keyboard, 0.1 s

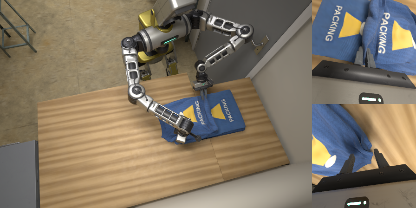R 170 1129 258, 1 100 -1, -29 -1 -96, 57. L 332 1140 507, 23 76 -60, -96 8 -27, 8. Base. Camera 1223, 2 93 38, 100 -3 0

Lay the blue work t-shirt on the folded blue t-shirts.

R> a1 f2 w1 i1 q3 L> x4
